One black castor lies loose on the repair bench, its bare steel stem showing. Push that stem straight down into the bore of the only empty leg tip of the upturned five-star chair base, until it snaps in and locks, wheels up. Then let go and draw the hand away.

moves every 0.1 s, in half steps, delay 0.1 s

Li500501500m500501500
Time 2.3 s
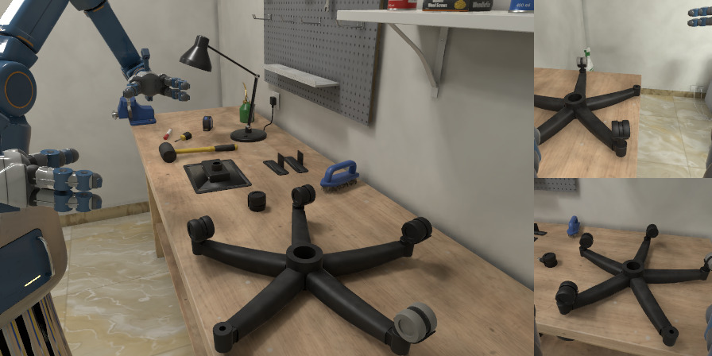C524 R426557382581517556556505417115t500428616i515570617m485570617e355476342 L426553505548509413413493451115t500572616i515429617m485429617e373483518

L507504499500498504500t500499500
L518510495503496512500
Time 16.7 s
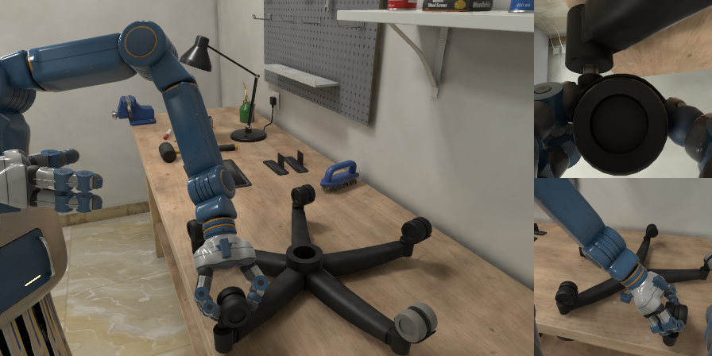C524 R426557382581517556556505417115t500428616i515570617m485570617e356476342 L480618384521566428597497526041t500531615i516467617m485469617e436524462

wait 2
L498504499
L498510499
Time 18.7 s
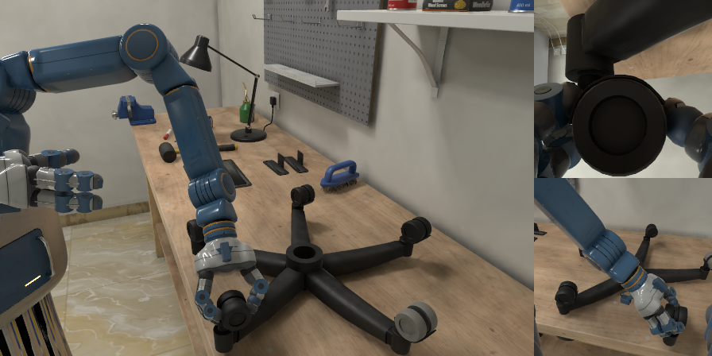C524 R426557382581517556556505417115t500428616i515570617m485570617e356476342 L480620384521566428597497526040t500531614i515467617m483469617e436525462

hold
hold
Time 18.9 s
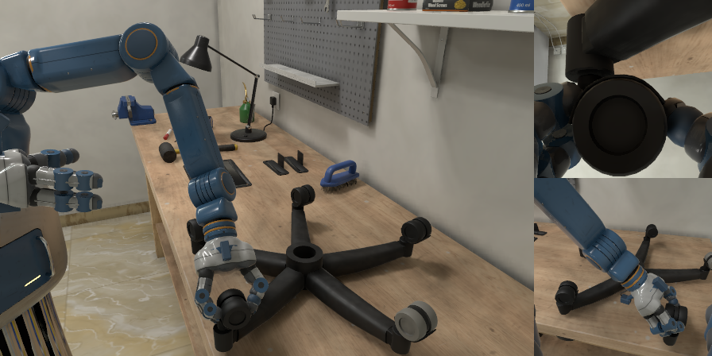C524 R426557382581517556556505417115t500428616i515570617m485570617e356476342 L480620384521566428597498526040t500531614i515467617m484469617e436525462

L498500499
L498504499t500480490i499519493m500517493
L498504499t500493497i500507498m500506498
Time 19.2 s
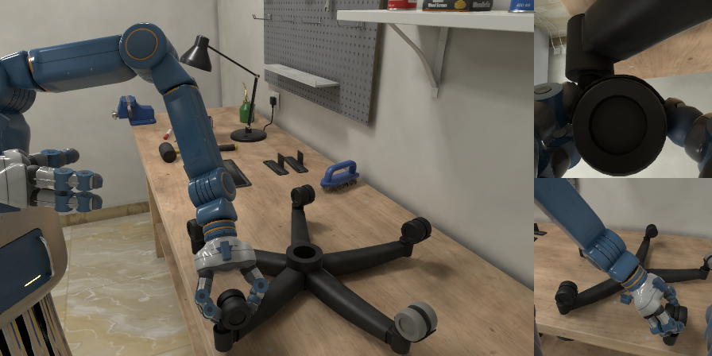C524 R426557382581517556556505417115t500428616i515570617m485570617e356476342 L480620384521566428597498525040t500531614i515467617m484469617e436525462

Lt500501500i500499500m500499500
Lt500501500
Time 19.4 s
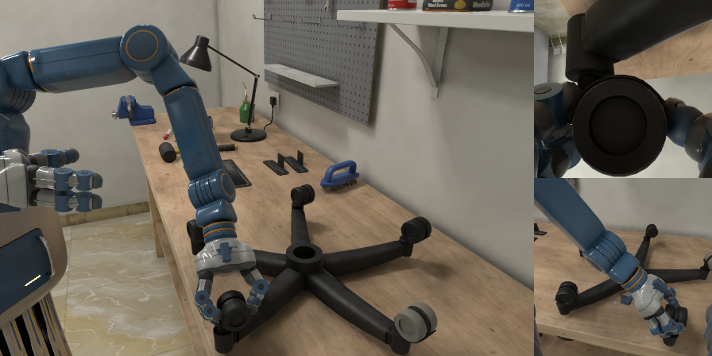C524 R426557382581517556556505417115t500428616i515570617m485570617e356476342 L480620384521566428597497526041t500531614i515467617m483469617e436526462

Lt500501500i500498500m500498500
Lt500502500i500498500m500498500
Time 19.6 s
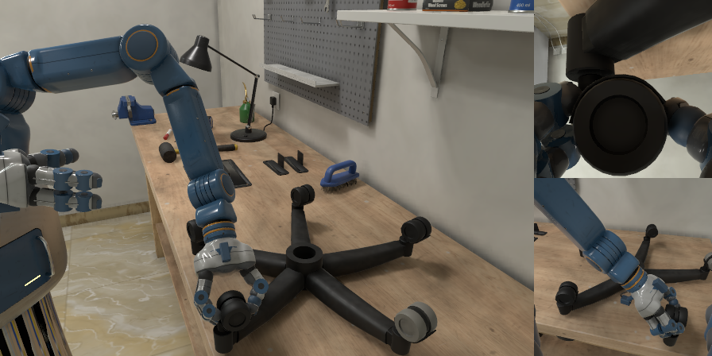C524 R426557382581517556556505417115t500428616i515570617m485570617e356476342 L480620384521566428597497526045t500533615i516465617m483467617e436526462

Lt500506500i499494500m500494500
Lt500514501i499488500m501487500
Lt500517501
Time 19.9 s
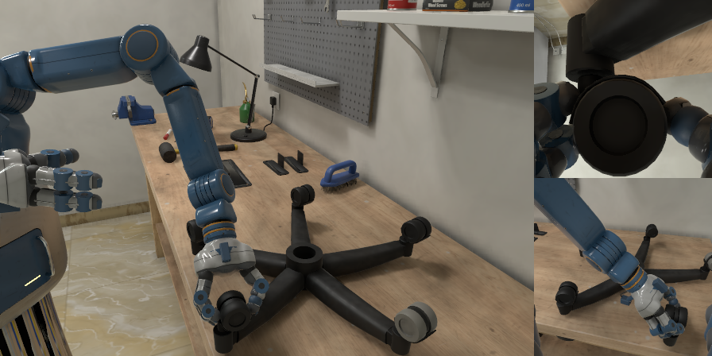C524 R426557382581517556556505417115t500428616i515570617m485570617e356476342 L480620384521566428597497526048t500535615i516464617m483465617e436526462

Lt500511501i500492500
Lt500505500
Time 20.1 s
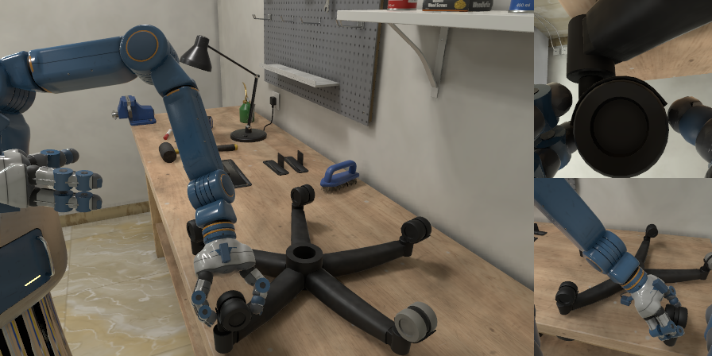C524 R426557382581517556556505417115t500428616i515570617m485570617e356476342 L480621384521566428597497526063t500543616i515457618m484458618e436526462

Li500499500
L499496502
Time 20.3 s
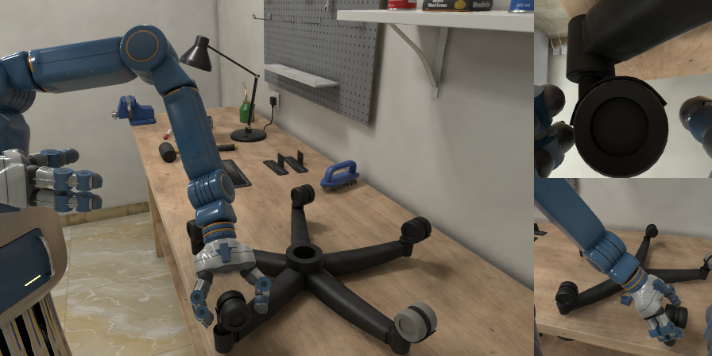C524 R426557382581517556556505417115t500428616i515570617m485570617e356476342 L480621384521566428597497526072t500548616i515454618m484454617e436526462

L498486510
L494474517i500499500
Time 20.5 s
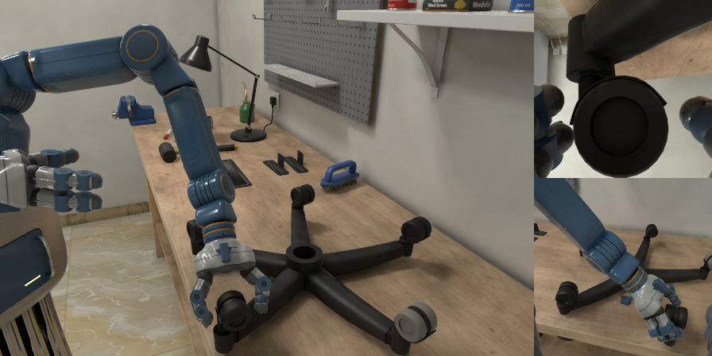C524 R426557382581517556556505417115t500428616i515570617m485570617e356476342 L480620384521566428597497526072t500548616i515454618m484454617e436525462

L493460525
L490448531t500501500i500498500m500498500
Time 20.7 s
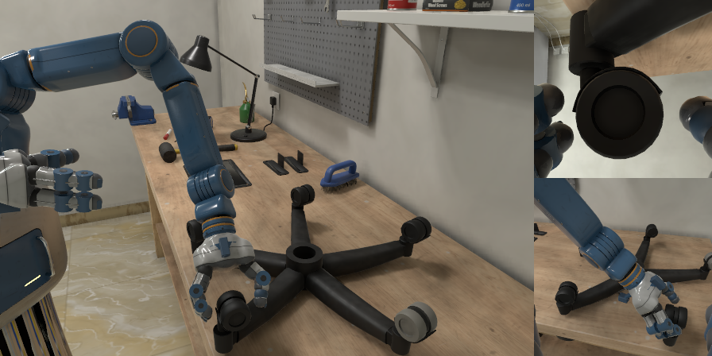C524 R426557382581517556556505417115t500428616i515570617m485570617e356476342 L480618385521566428597497526072t500548616i515454618m484454617e436523464

L488438536
L486430540t500503500i500498500m500497500
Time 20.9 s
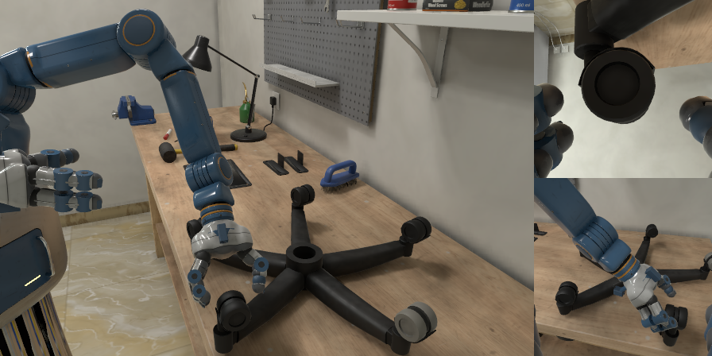C524 R426557382581517556556505417115t500428616i515570617m485570617e356476342 L479612389521566428597497526072t500548616i515453618m484454617e434517466

L485430542i500498500
L487436538i500498500m500497500
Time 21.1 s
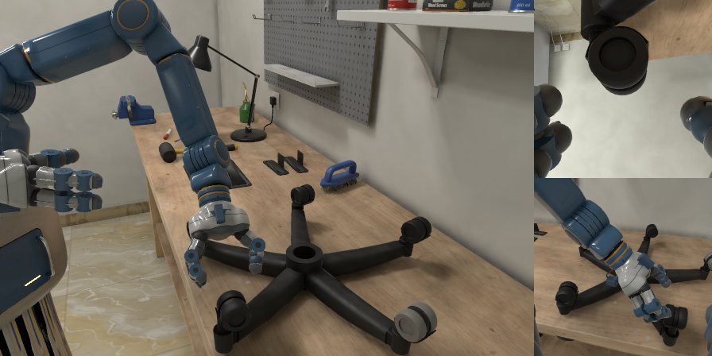C524 R426557382581517556556505417115t500428616i515570617m485570617e356476342 L477602395521566428596497526075t500550616i515452618m484452617e429505470

L489444533t500503500i500496500m500496500
L491452529i500497500m500497500
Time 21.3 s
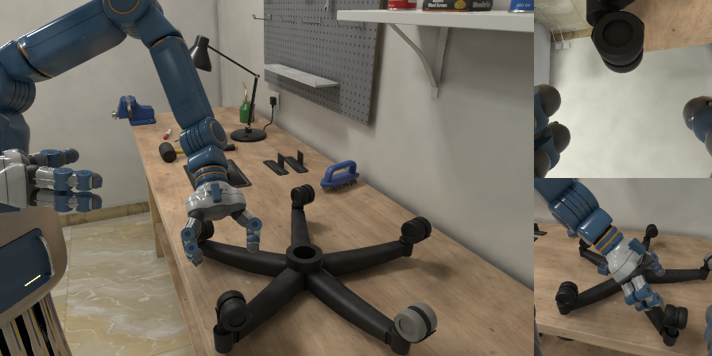C524 R426557382581516556556505417115t500428616i515570617m485570617e356476342 L476597398521566428597497526077t500551616i515451618m484451617e427502471

L494460523t500504500i500496500m500496500
L494470517
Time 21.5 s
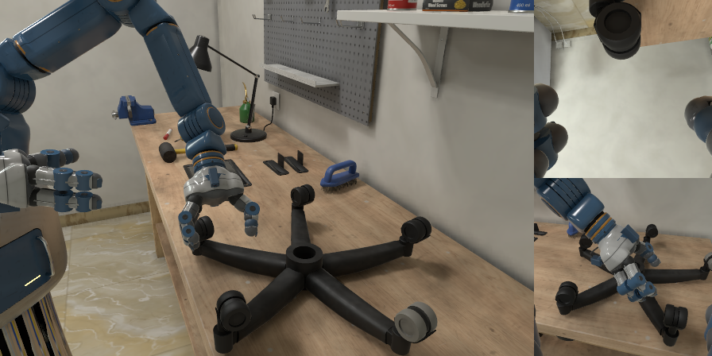C524 R426557382581516556556505417115t500428616i515570617m485570617e356476342 L475592401521566428596497526080t500552616i515449618m484449617e424497472

L496484509
L498494504
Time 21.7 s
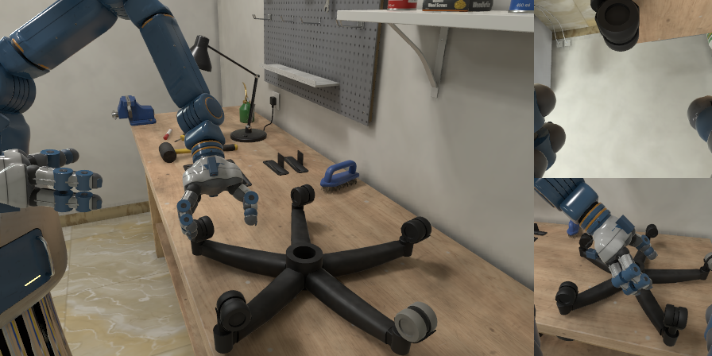C524 R426557382581516556556505417115t500428616i515570617m485570617e356476342 L474588403521566428597497526084t500554616i515448618m484447617e422494473

hold
hold
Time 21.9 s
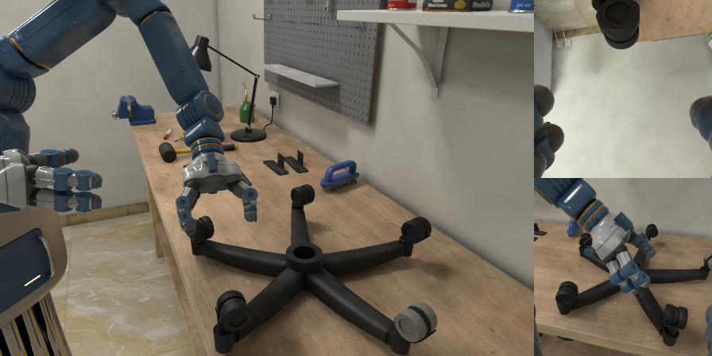C524 R426557382581517556556505417115t500428616i515570617m485570617e356476342 L474587404521566428597497526085t500555616i515447618m484447617e422493473

hold
hold
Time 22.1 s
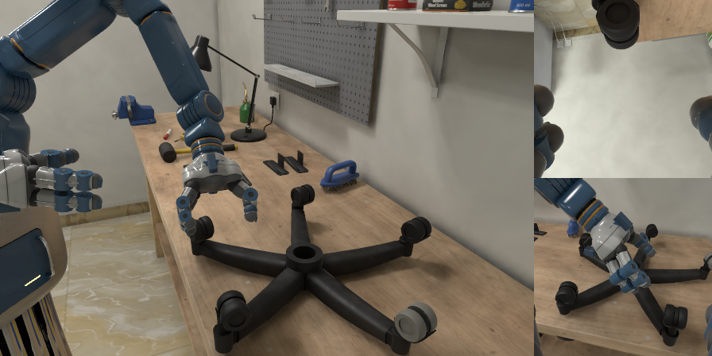C524 R426557382581517556556505417115t500428616i515570617m485570617e356476342 L474587404521566428597497526086t500555616i515447618m484447617e422493473

hold
hold
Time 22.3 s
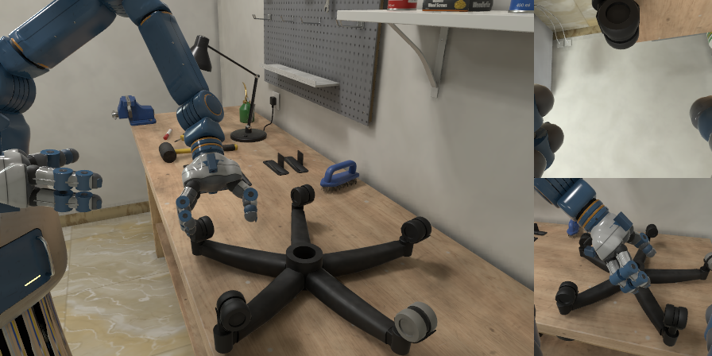C524 R426557382581517556556505417115t500428616i515570617m485570617e356476342 L474587404521566428597497526086t500555616i515447618m484447617e422493473

hold
hold
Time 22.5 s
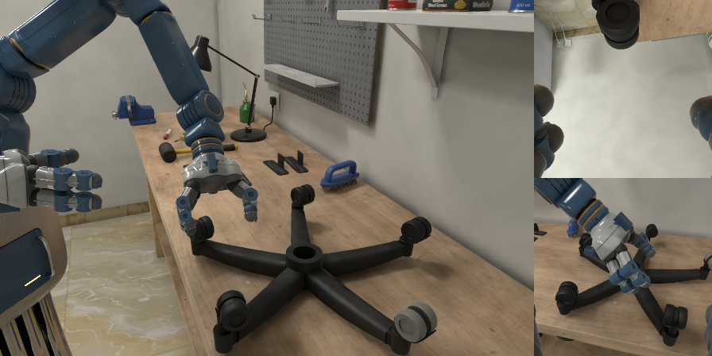C524 R426557382581517556556505417115t500428616i515570617m485570617e356476342 L474587404521566428597497526086t500555616i515447618m484447617e422493473

done
